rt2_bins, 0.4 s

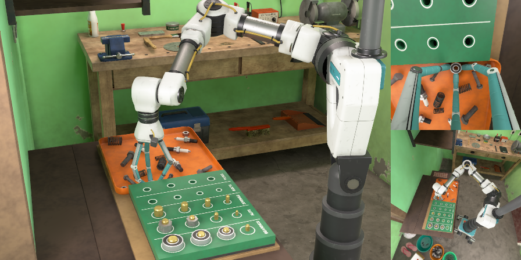R 573 -43 27, 0 0 -100, 97 -23 0, 24, tips 0 -22 199, 18 12 199, -10 6 197. Base. Camera 401 1334 825, 3 -91 -41, -100 -3 -1

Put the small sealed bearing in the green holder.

0 123 133 156 128 128 130 242 128 128 128 129 128 128 128 128 128 128 128 128
